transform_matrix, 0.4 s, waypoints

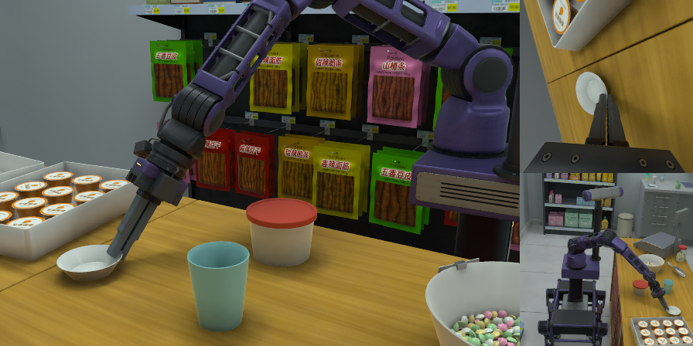R 412 598 23, 26 53 -81, -34 -73 -59, 2. Camera -136 1118 361, 48 -83 -29, -87 -50 0
matrix: 0.907 -0.336 0.256 0.412 -0.422 -0.734 0.533 0.598 0.009 -0.591 -0.807 0.023; gripper: 0.002

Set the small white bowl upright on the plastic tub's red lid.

matrix: 0.944 -0.263 0.197 0.392 -0.329 -0.772 0.543 0.577 0.010 -0.578 -0.816 0.074; gripper: 0.000
